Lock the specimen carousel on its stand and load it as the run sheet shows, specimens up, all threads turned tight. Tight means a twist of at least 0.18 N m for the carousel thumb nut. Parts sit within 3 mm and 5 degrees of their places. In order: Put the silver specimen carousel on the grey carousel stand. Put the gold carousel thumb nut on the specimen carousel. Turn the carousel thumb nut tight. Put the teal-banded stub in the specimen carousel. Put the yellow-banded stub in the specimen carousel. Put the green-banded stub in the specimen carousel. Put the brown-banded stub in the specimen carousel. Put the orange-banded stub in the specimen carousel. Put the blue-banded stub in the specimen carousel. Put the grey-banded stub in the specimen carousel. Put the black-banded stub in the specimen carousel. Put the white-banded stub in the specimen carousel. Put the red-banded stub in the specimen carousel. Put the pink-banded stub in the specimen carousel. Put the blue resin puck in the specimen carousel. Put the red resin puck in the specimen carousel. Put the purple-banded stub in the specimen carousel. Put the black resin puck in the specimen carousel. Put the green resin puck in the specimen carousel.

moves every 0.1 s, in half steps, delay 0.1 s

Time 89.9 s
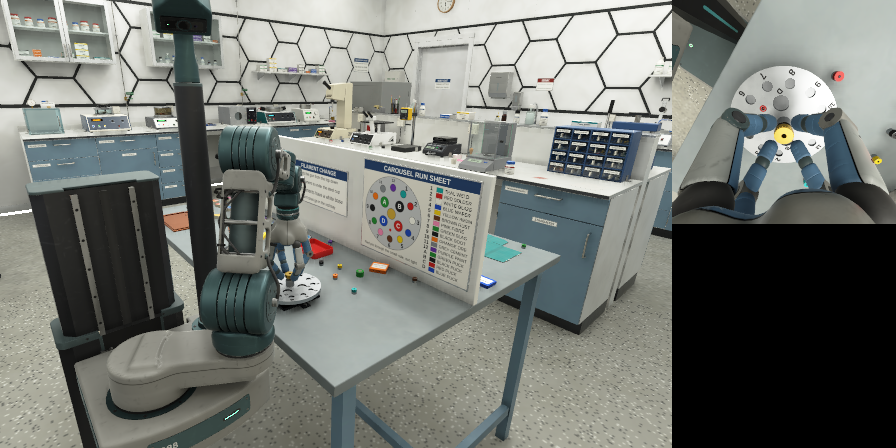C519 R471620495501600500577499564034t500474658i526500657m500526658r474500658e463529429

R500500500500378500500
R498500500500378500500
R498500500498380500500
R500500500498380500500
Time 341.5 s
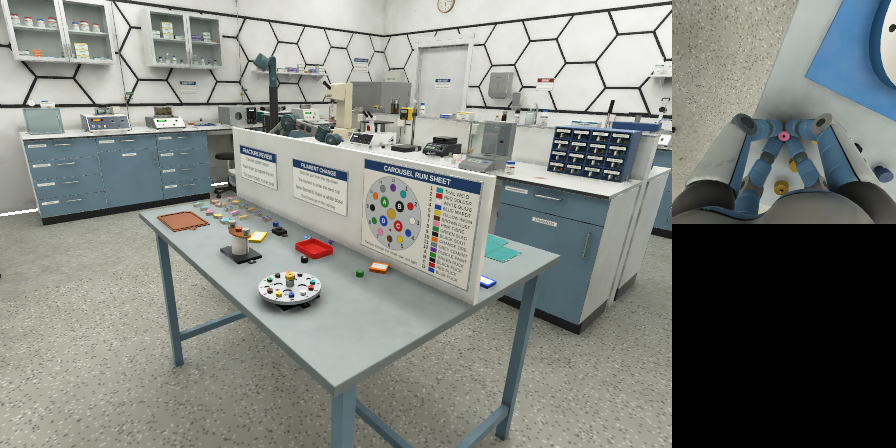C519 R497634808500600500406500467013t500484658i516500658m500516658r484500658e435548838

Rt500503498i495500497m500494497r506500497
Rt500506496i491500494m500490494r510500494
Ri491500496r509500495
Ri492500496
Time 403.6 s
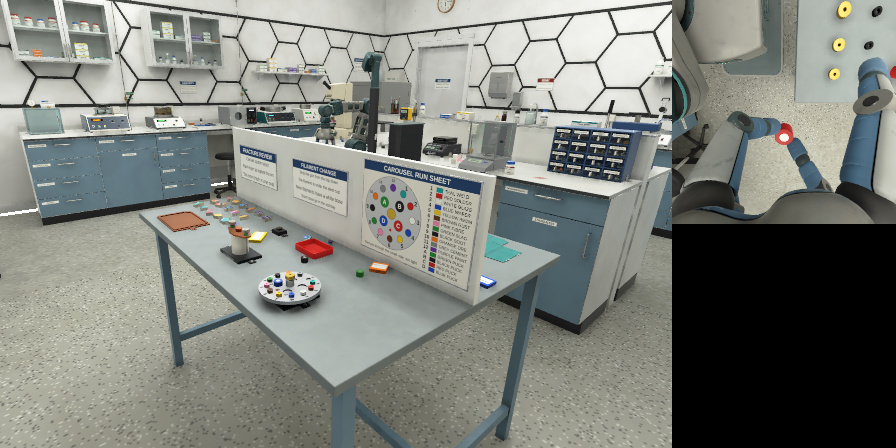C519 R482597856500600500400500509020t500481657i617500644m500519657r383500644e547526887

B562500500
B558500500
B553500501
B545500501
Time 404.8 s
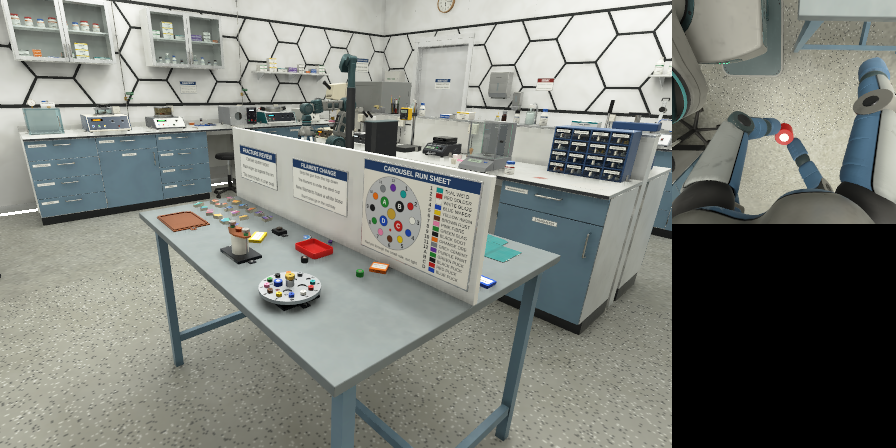C519 R453597890500600500400500507020t500481657i617500644m500519657r383500644e517526922

B530501535
B535501540
R500500500 B540502547
B545502553
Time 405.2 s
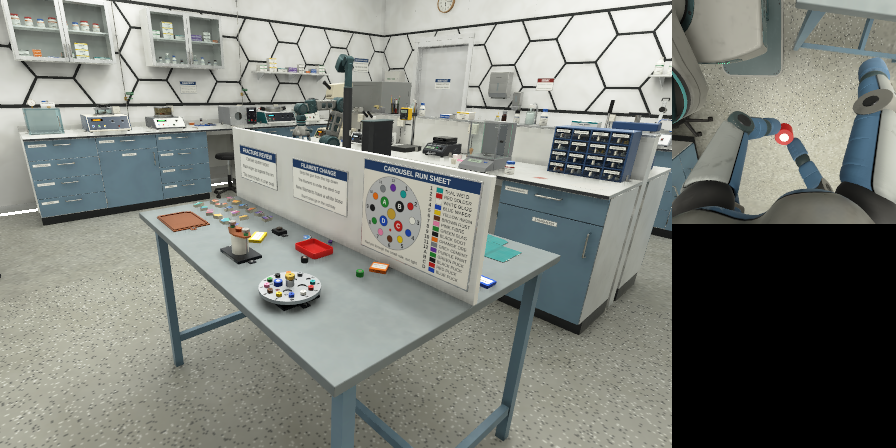C519 R443597890500600500400500497020t500481657i617500644m500519657r383500644e503526929

R500500498 B550503557
B554503561
B557504565
B561504569
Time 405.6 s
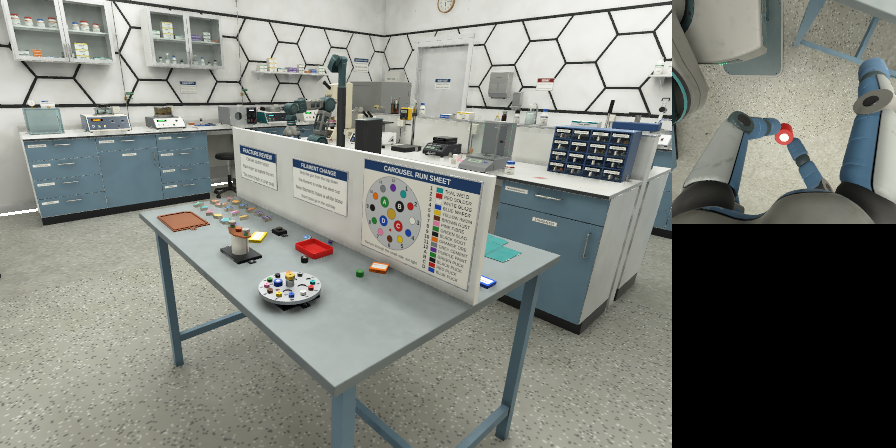C519 R427597888500600500402500479020t500481657i617500644m500519657r383500644e480526937

B564504573
B566505575
B568505579
R500500498 B570506580
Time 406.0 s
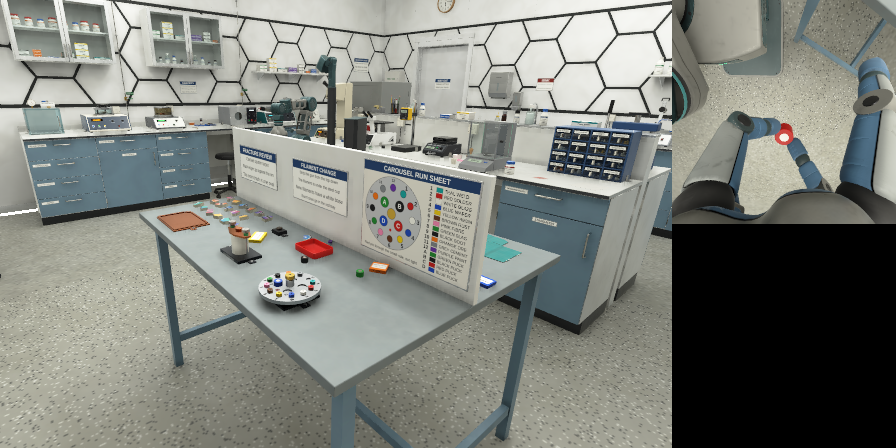C519 R407597881501600500409501458020t500481657i617500644m500519657r383500644e448526940

B571506581
B572506581
B572506580
B572506581
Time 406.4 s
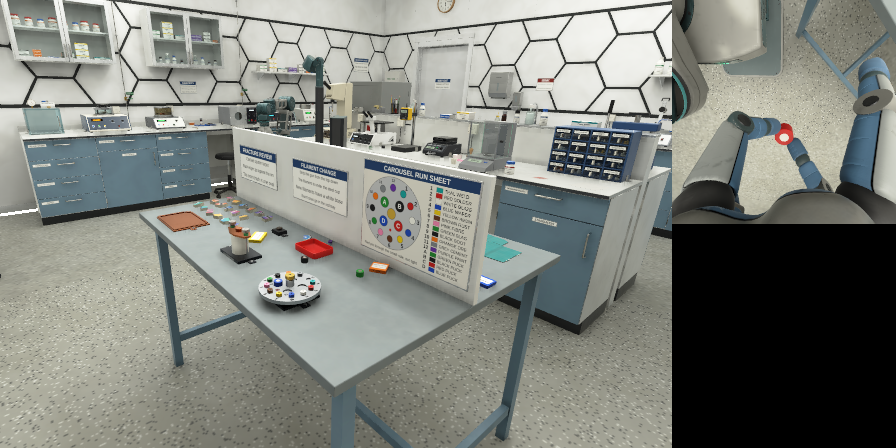C519 R388597868500600500423501436020t500481657i617500644m500519657r383500644e412526936

B571506580
B569506579
B567506577
B566505574
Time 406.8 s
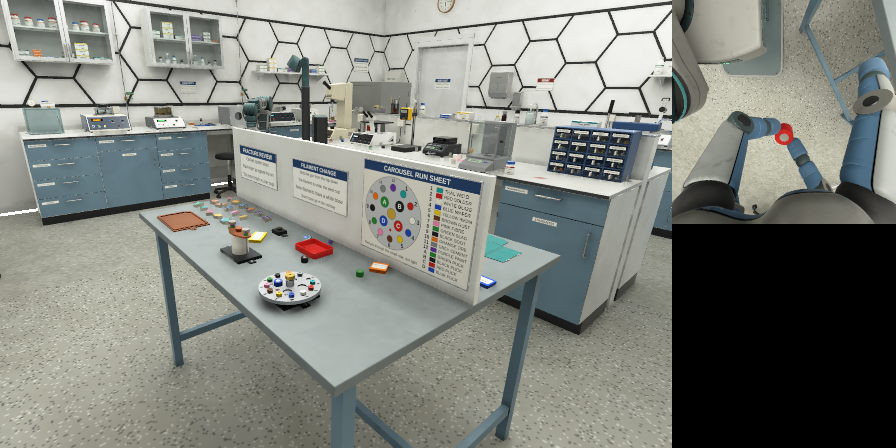C519 R372597851500600500442501419020t500481657i617500644m500519657r383500644e378526922

B563505570
B560505568
B556504564
B553504557
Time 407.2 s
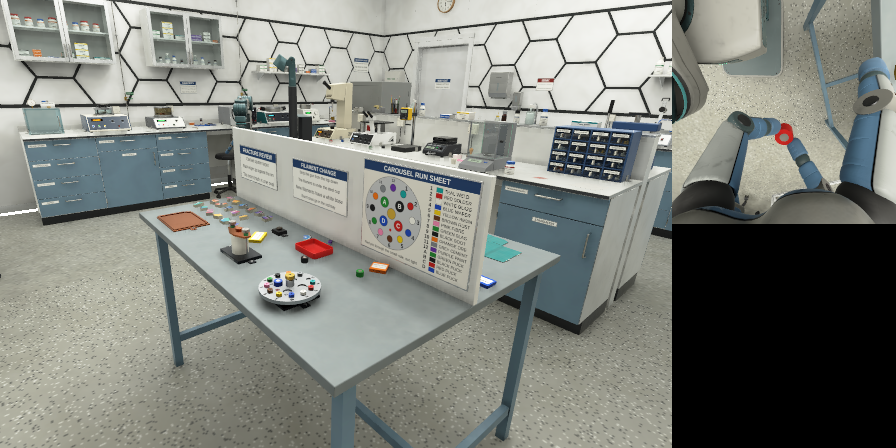C519 R362597832500600500462501408020t500481657i617500644m500519657r383500644e351526903

B549503553
B544503547
B539502541
B534502535
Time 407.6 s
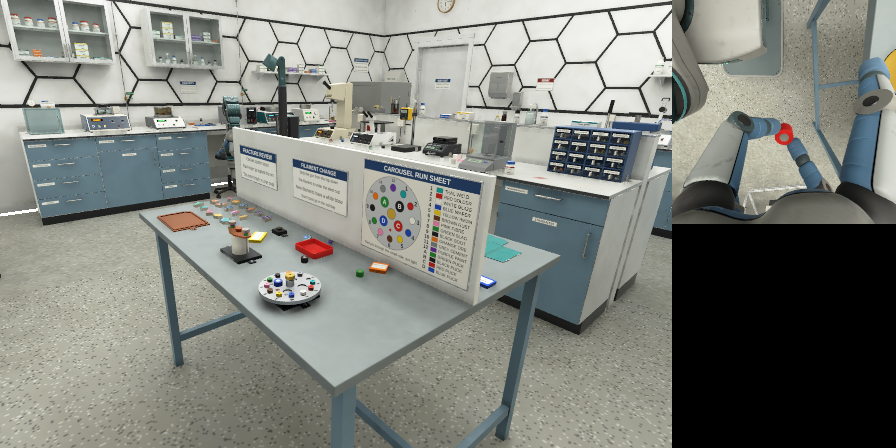C519 R357597817500600501479501402020t500481657i617500644m500519657r383500644e334526885

R498500500 B528502529
B523501522
B518501514
B512501509
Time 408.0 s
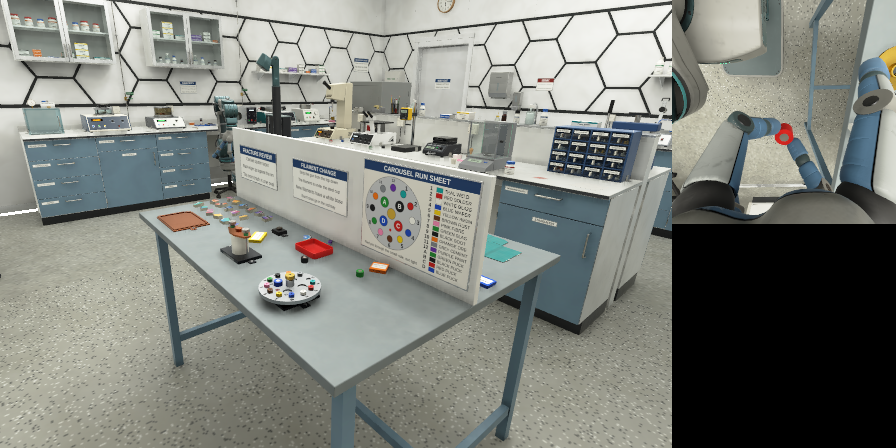C519 R355597807500600501489501401020t500481657i617500644m500519657r383500644e326526872

B506501505
B503501502
B506501502
B513501502
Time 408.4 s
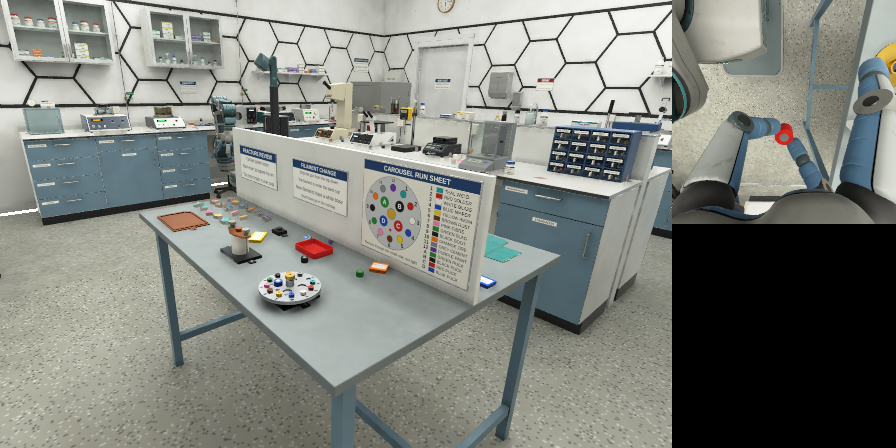C519 R354597804500600501491501400020t500481657i617500644m500519657r383500644e323526869

B521501500
B529501495
R498500500 B536500491
B542500490
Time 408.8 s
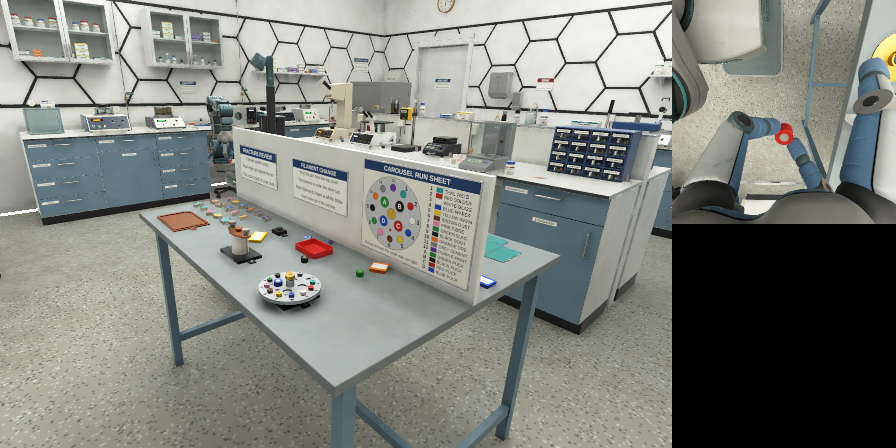C519 R349597799500600500493500400020t500481657i617500644m500519657r383500644e317526862

B547499490
B552499491
B557499492
B562498494
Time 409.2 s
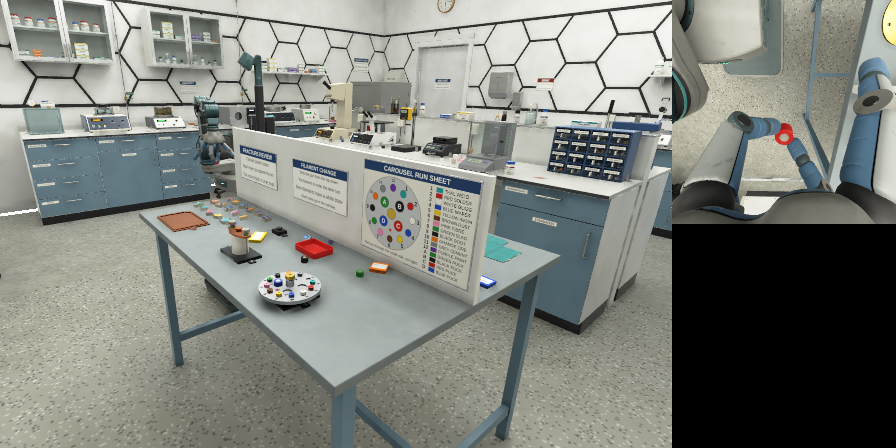C519 R333597786500600500493500400020t500481657i617500644m500519657r383500644e301526850

B565498494
B568498496
B570498498
B571498499
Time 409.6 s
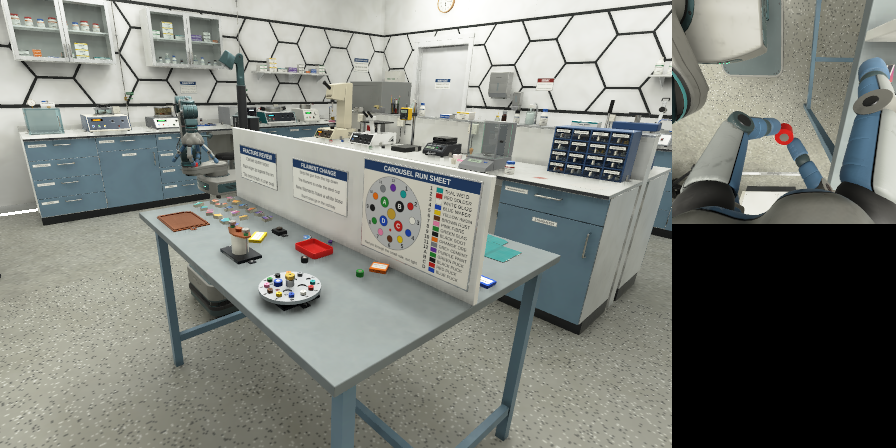C519 R310597767500600500492500400020t500481657i617500644m500519657r383500644e279526832

B571498501
B570499502
B569499503
B567499503
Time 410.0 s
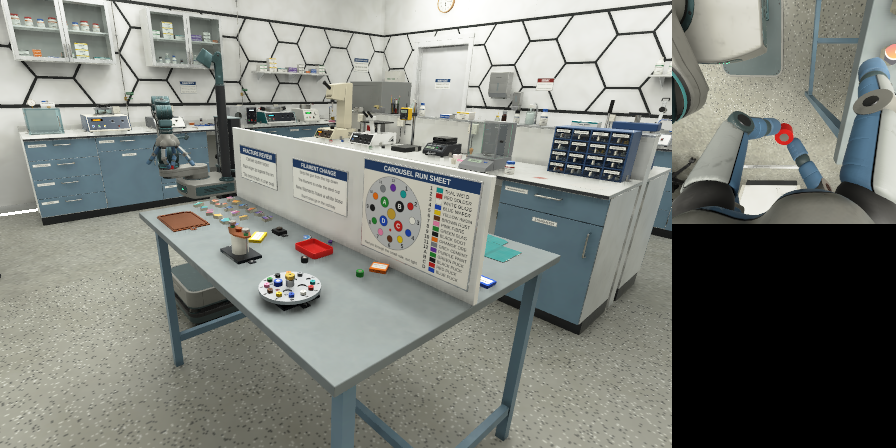C519 R286597748500600501491501400020t500481657i617500644m500519657r383500644e255526812

B564499503
B561499503
B557499503
B552499503
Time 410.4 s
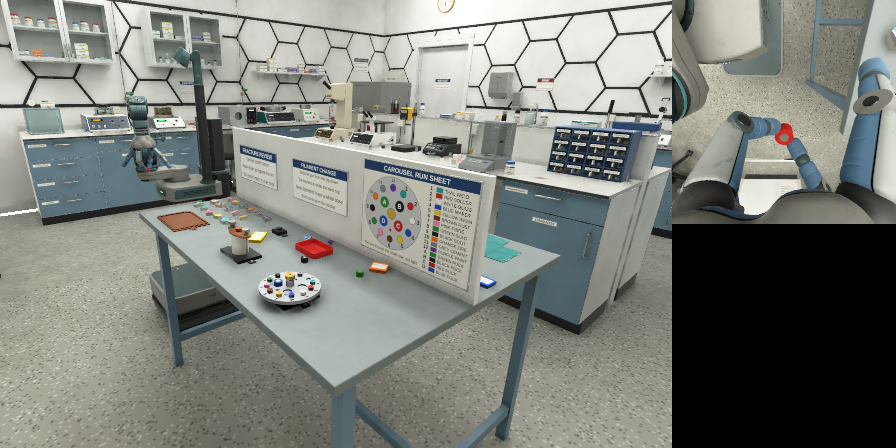C519 R264597729500600501492501400020t500481657i617500644m500519657r383500644e233526794

B547499503
B541499503
B534499502
B527499502
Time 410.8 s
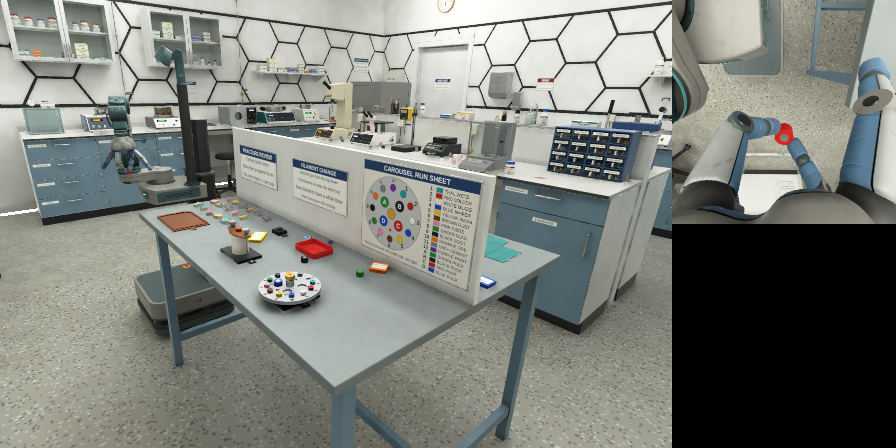C519 R247597716500600501492501400020t500481657i617500644m500519657r383500644e216526781

B521499503
B514499503
hold
hold
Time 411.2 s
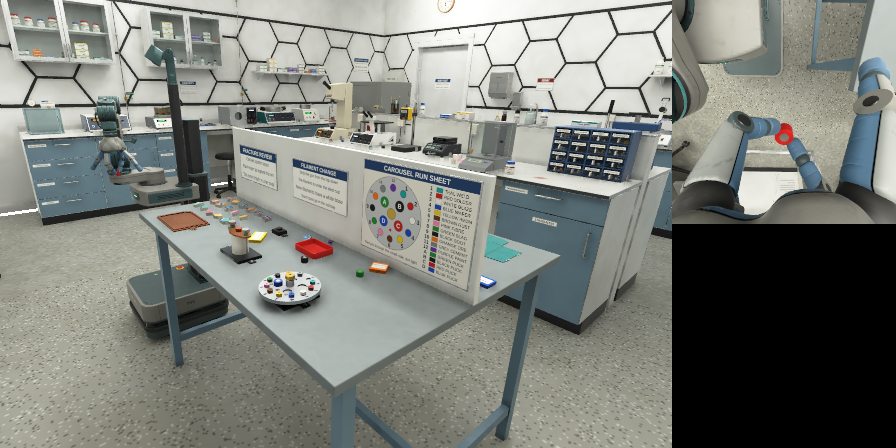C519 R240597710500600501492501400020t500481657i617500644m500519657r383500644e209526774

hold
hold
B500500500
B502500503
